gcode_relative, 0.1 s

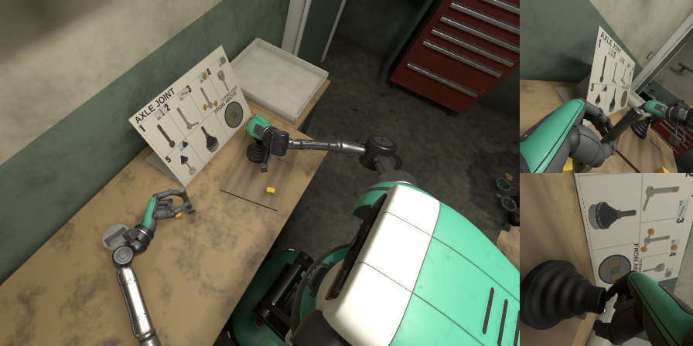R 543 -348 74, 17 -69 -71, 97 24 0, 22, tips 15 21 124, 15 72 125, 7 43 74, -10 40 66, -21 39 60. L 536 46 110, -38 -88 -28, -91 41 -3, 12, tips 15 -32 124, 23 -59 125, 6 -59 125, -10 -43 56, -22 -42 51. Base. Camera 225 170 867, 23 -41 -88, -77 -63 9

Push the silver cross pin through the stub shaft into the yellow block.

T2 G91 G1 X0.0 Y0.0 Z0.0 A0.0 B0.0 C0.0 S0.0
